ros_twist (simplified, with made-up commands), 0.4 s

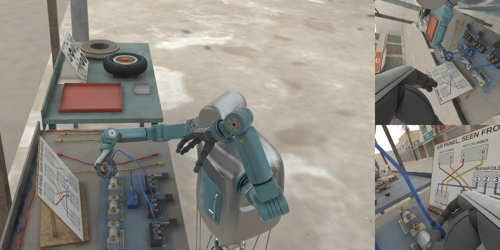R 502 -260 972, -27 80 -54, 95 32 -1, 1, tips 18 36 105, 18 58 108, 6 45 63. L 388 277 1392, 58 5 -81, 0 100 6, 96, tips 15 12 123, 21 -106 124, 4 -106 125. Base. Camera 886 1295 2153, -37 -79 -49, -92 40 7

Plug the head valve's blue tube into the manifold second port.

right_twist: {linear: {x: -0.166, y: 0.086, z: -0.078}, angular: {x: 0.16, y: 0.07, z: 0.05}}
right_gripper: {position: 0.000}
right_thumb: {thumb_x: 0.000, thumb_y: 0.000, thumb_z: 0.000}
right_index: {index_x: 0.000, index_y: 0.000, index_z: 0.000}
right_middle: {middle_x: 0.000, middle_y: 0.000, middle_z: 0.000}
left_twist: {linear: {x: 0.000, y: 0.000, z: 0.000}, angular: {x: 0.00, y: 0.00, z: 0.00}}
left_gripper: {position: 0.096}
left_thumb: {thumb_x: 0.000, thumb_y: 0.000, thumb_z: 0.000}
left_index: {index_x: 0.000, index_y: 0.000, index_z: 0.000}
left_middle: {middle_x: 0.000, middle_y: 0.000, middle_z: 0.000}
cmd_vel: {linear: {x: 0.000, y: 0.000}, angular: {z: 0.000}}
